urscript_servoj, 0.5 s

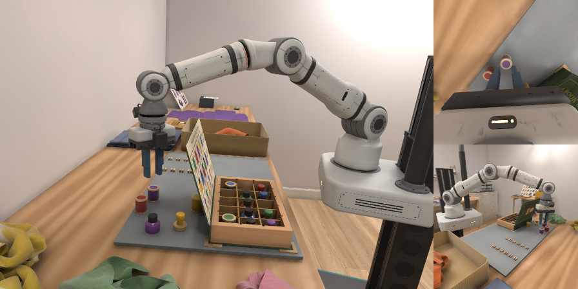R joints -37 57 53 1 71 68, 628 432 96, -1 0 -100, -52 -86 1, 24. Torso joints 452. Camera 286 1101 402, 24 -93 -29, -96 -27 7
servoj([-0.6480, 0.9900, 0.9273, 0.0089, 1.2346, 1.1870])
rq_move(199)
set_torso([0.452])

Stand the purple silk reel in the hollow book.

servoj([-0.6514, 0.9940, 0.9538, -0.0032, 1.1924, 1.1947])
